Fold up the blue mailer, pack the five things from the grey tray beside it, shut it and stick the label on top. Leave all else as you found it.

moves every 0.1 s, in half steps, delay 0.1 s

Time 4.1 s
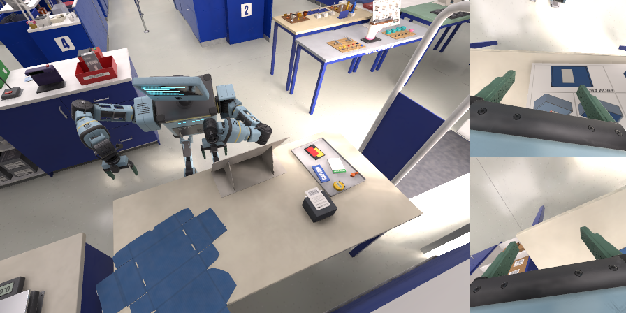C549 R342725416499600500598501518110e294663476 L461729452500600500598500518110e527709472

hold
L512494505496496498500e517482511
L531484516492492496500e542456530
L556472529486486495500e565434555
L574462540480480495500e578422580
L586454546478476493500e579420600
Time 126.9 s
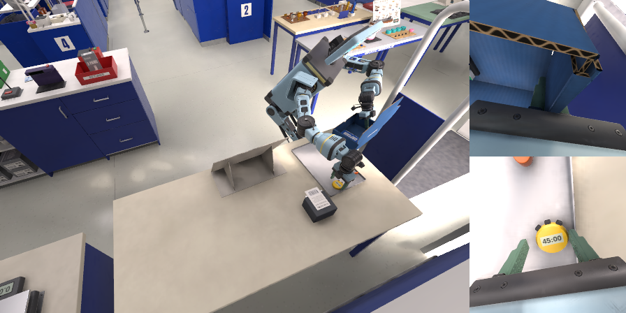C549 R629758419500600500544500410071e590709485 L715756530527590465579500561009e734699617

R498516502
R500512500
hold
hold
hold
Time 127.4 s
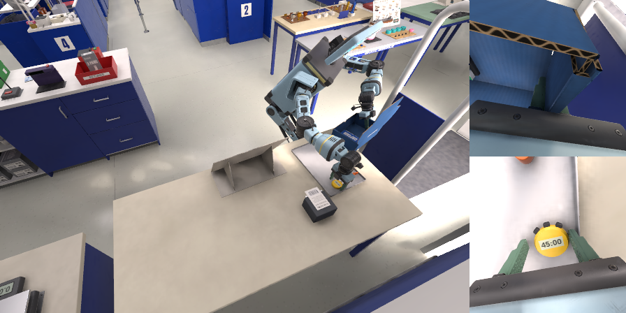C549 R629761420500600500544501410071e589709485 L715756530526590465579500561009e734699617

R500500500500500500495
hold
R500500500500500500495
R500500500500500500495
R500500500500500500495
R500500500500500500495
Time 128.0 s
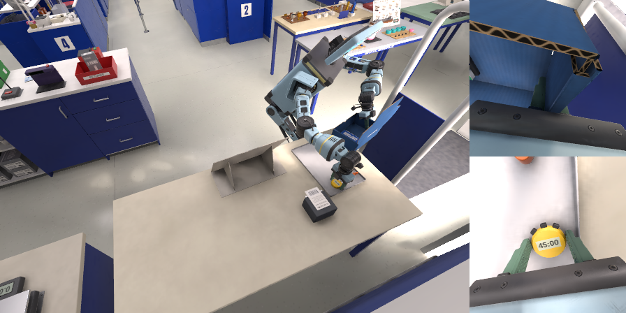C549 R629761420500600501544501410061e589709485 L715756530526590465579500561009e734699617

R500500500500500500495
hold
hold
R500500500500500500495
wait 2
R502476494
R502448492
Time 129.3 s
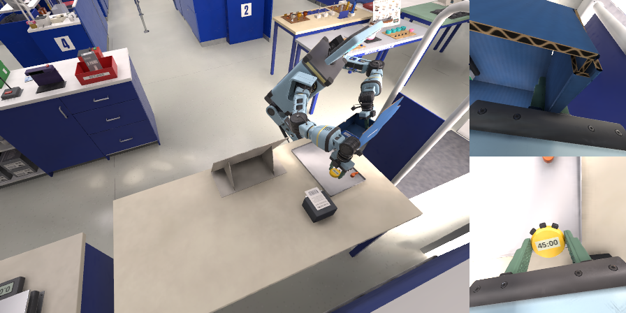C549 R621742427500600499546499411057e580704487 L715756530527590465579500561009e734699617

R484478613502494500500
R518484621502494502500
R546488618502494502500
R560492615502494500500
R562492615504494500500
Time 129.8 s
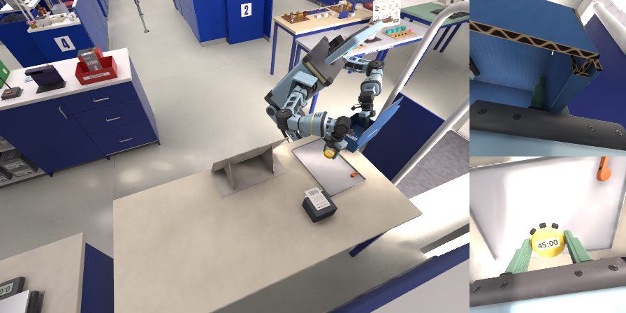C549 R624736457499600499551499414057e561703495 L715756530527590465579500561009e734699617

R564492615502494500500
R568492613502494500500
R581496600502494500500e557498473 Le502500500
R597500585502492500500
R610502570502492498500
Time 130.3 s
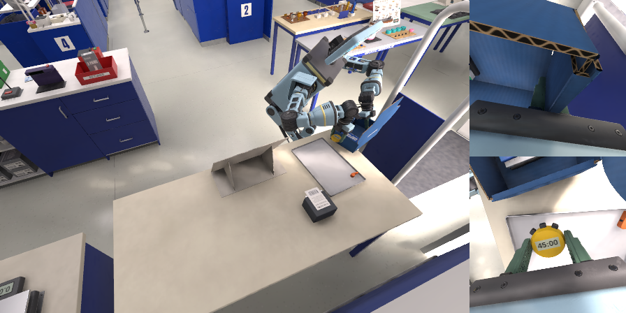C549 R643735485499600499555500417057e568703491 L715756530527590465579500561009e734699617

R615506562502494500500
R613506554502494500500
R607506549500494498500
R586504538500496498500e588496495
R561502527
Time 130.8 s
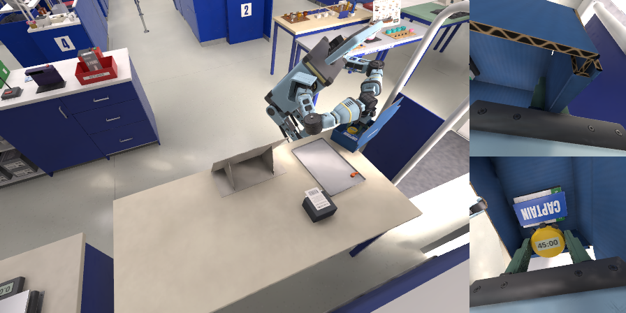C549 R672736501499600500560501420057e599704484 L715757530526590465579500561009e734699617

R533500516500498498500
hold
R500500500
hold
R500502500
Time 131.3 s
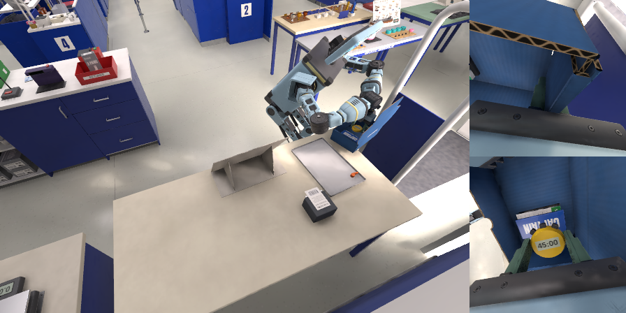C549 R678736504500600500561500421057e608703484 L715756530527590465579500561009e734699617

R500516500
R500536500
R500558500
R500570500
R500564500
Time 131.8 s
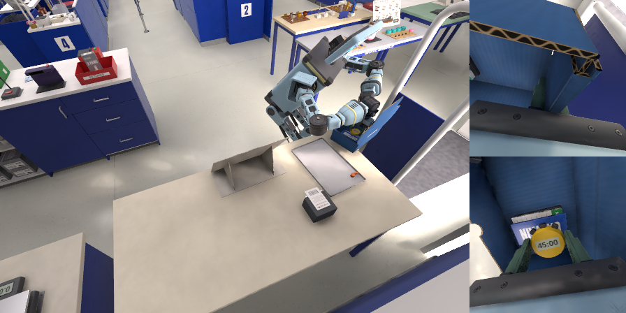C549 R678746504500600500561500421057e607706484 L715756530527590465579500561009e734699617

R500548502
R500528502
R500510500500500500514
R500502500500500500513
R500500500
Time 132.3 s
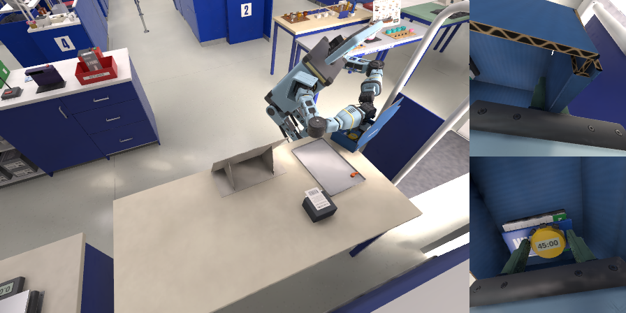C549 R679755504500600500561500421071e605711484 L715757530526590466579500561009e734699617

hold
hold
R498482500
R498456500
R490426497
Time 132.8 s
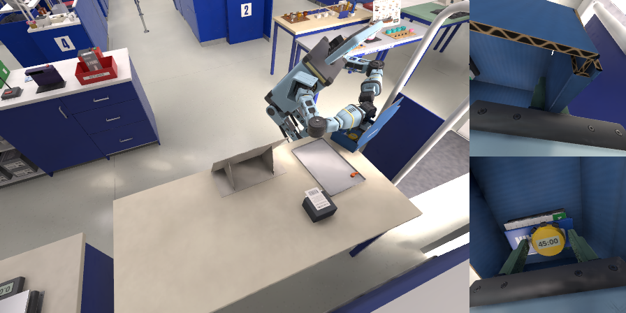C549 R678752504500600500561500421070e605710484 L715757530526590466579500561009e734699617

R476406493500502502500e490460499
R443420477500506502500e454462500
R408456459500512500500
R385484446500514500500
R379498444500514502500
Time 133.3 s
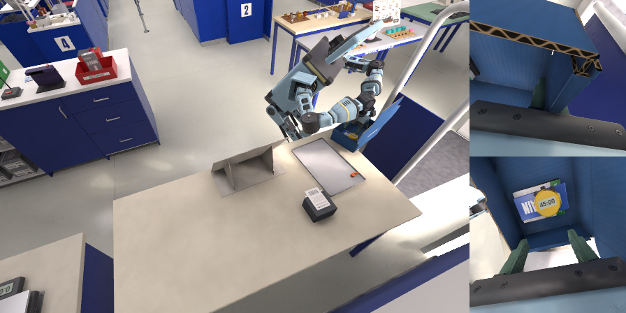C549 R663734497500600500556500417070e595703484 L715756530526590465580500561009e734699617

R389502436500514502500
R398506423500516500495
R421510404500518500500
R446512387500520500495
R466516376500522502500
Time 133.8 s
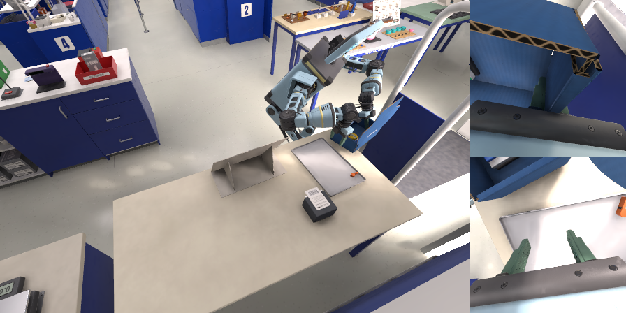C549 R637736475500600500543500410060e566703492 L715756530527590465579500561009e734699617

R479518373500522502495
R514522381500518500500
R555528393498516500495e588508465
R584530412498514500500e608506466
R596526429496510500495e619506472
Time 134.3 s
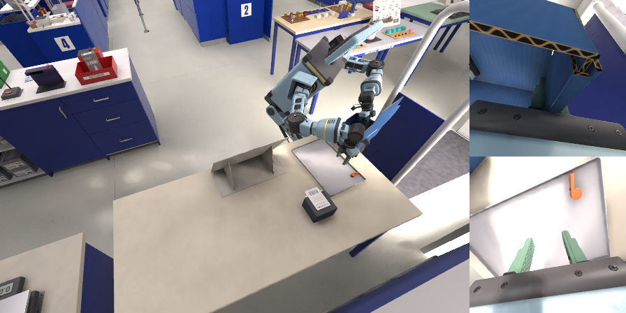C549 R640742444500600502526502403050e576704488 L715757530526590465580500561009e734699617

R585522448496508500500e603502483
R564518465498506500497
R537508480
R518502493
hold
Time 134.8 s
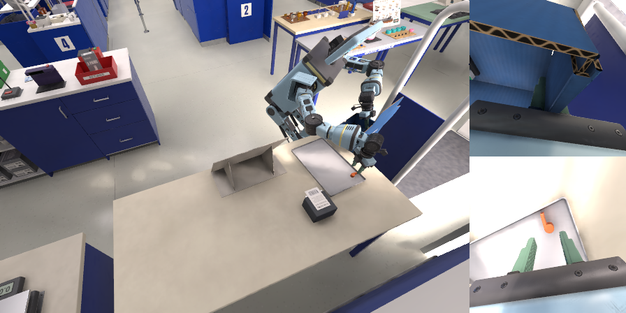C549 R656746433500600501521501402042e600705484 L715757530526590465580500561009e734699617

hold
R502520500
R500538498
R500550498500498500500
R500552500
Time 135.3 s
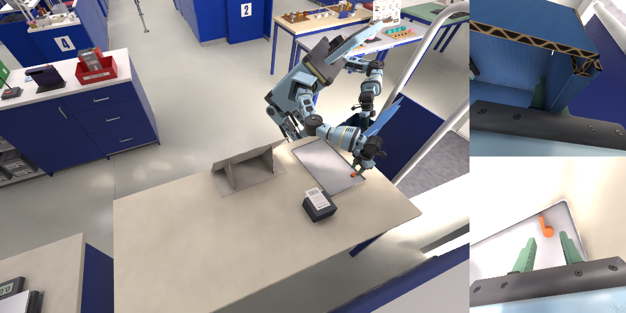C549 R656751433500600500521501402042e600706484 L715756530526590465579500561009e734699617

R500548502
R500538500
R500522500
hold
hold
